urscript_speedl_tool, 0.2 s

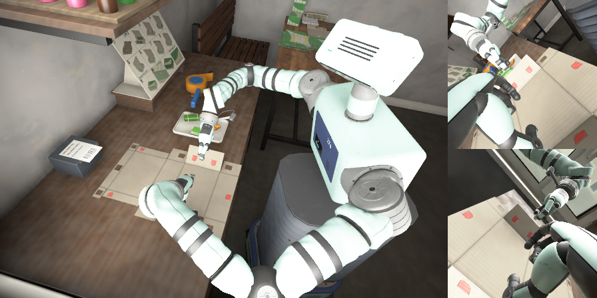R -17 638 587, -5 98 -17, -26 -18 -95, 28, tips 12 11 90, 13 67 92, 5 36 62. L -62 639 420, 4 99 17, -25 17 -95, 28, tips 13 -11 90, 13 -67 92, 5 -37 63. Base. Camera 725, 6 71 70, 100 -8 0

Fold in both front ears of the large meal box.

speedl(in_tool([0.186, -0.080, 0.007, 0.14, 0.01, -0.01]), a=5) # right
rq_move(167) # right
set_thumb([0.000, 0.000, 0.000]) # right
set_index([0.000, 0.000, 0.000]) # right
set_middle([0.000, 0.000, 0.000]) # right
speedl(in_tool([0.184, 0.083, 0.006, -0.11, 0.01, -0.01]), a=5) # left
rq_move(165) # left
set_thumb([0.000, 0.000, 0.000]) # left
set_index([0.000, 0.000, 0.000]) # left
set_middle([0.000, 0.000, 0.000]) # left
set_base([0.000, 0.000, 0.00])
